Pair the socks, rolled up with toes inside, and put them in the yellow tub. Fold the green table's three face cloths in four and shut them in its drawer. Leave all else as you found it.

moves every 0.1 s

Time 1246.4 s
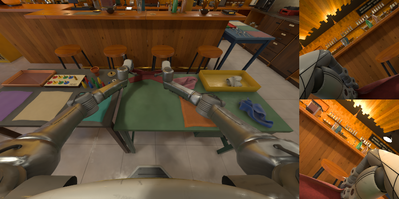C551 R531630448504579562504438579000t517541635i524553635m507553636r489551632e574600321 L460630452504578562495562422000t517459635i527447635m507447637r489449631e422597321 E500550

R501511487494500500500t503522492 L501511487494500500500t503478492
R501512487494500500500t503522492 L501511487494500500500t503478492
R501512488494500501500t503522492e503500499 L501511487494500501500t503478492
R501513488494500501500t503522492 L501513488493500501500t503478492
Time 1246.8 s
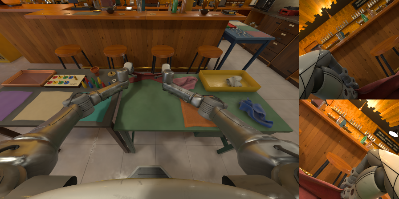C551 R531635443503584555504445583000t517541635i524553635m507553636r489551632e577601320 L460635447503583555495555417000t517459635i527447635m507447637r489449631e417597320 E500550

R501512489493500500500t503522492 L501513489493500501500t503478492
R502513489493501500500t503522492 L501512489493500501500t503478492
R501512489493500500500t503522492 L501512490493500500500t503478492
R501513489493500501500t503522492 L501513490493499500500t503478492
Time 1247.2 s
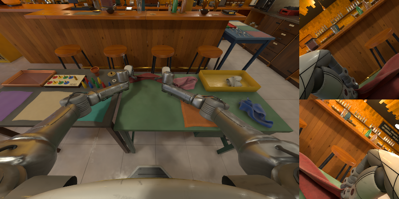C551 R531641438503588547505453588000t517541635i524553635m507553636r489551632e579602319 L460641442503588547495547412000t517459635i527447635m507447637r489449631e415596320 E500550

R501513490493500501500t503522492 L502513491493500501500t503478492
R501512492494500500500t503522492 L501511492494500501500t503478492
R501510493495500500500t503522492 L501508494496500500500t503478492
R501507495t503522492 L501507494497500500500t503478492
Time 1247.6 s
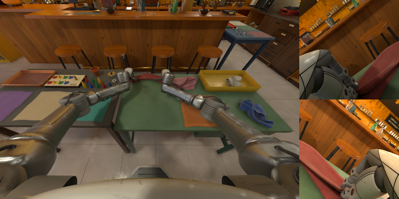C551 R531646435503592539505461592000t517541635i524553635m507553636r489551632e579603318 L460646439502592539495540408000t517459635i527447635m507447637r489449631e414596320 E500550

R501504496498500500500t503522492 L501504496497500500500t502478492
R501502498t503522492 Lt502478492
Rt503522492 Lt502478492
Rt503522492 Lt502478492
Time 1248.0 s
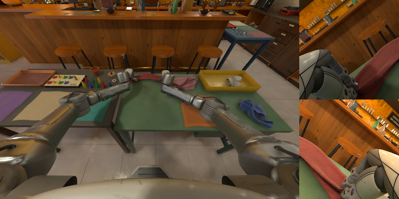C551 R531648434503593537505463593000t517541635i524553635m507553636r489551632e579603318 L460647438502593537495537407000t517459635i527447635m507447637r489449631e414595320 E500550

Rt503522492 Lt502478492
Rt503522492 Lt502478492
R501499499t503522492 Lt502478492
Rt503522492 L501500500t502478492
Rt503522492 Lt502478492
R501499499t503522492 Lt502478492
Rt503522492 Lt502478492
Rt503522492 Lt502478492
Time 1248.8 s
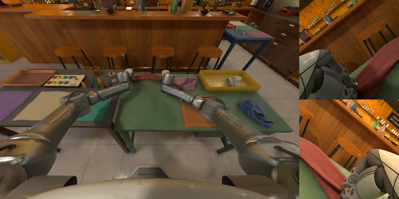C551 R531647434503593537505463593000t517541635i524553635m507553636r489551632e579603318 L460647438502593537495537407000t517459635i527447635m507447637r489449631e415595320 E500550

Rt503522492 Lt502479492i495511495
R501500498497500501500t502517494i499492497m499496497r500502500 L501499498497500501500t502483494i496507497m500504496r500498501
R501500496493500501500t501511497i500497499m499499499r500503500 L501500496494500501500t501489497i498503498m500502497r500497500
R501499495491500501500t500502499i501508501m500506499r500508500 L501499496492500501500t500498499i500497499m500496498r500493500
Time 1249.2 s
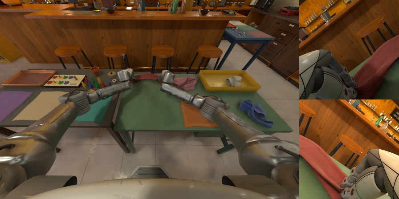C551 R531648433502595531505469595000t517541635i525554635m506554636r489553632e579602319 L460648437502595532494532405000t517457635i525444636m507445636r489447631e414593321 E500550

R501499494491500501500t501505499i499503500m500502499r500503500 L501499495491500501500t500497499i500499499m499498499r500496500
R501498495491500501500t500502499i499506499m500505500r500505500e497487509 L500498496491500501500t500501499i499496499m499496499r500494500
R501499495491500500500t501503499i500507500m500501500r500501500 L501498495492500501500i499498500r500498500
R501498496492500499500t500499499i500508497m500504500r500504500 L501498496493500501500t499505500i499495500m500495500r500495500
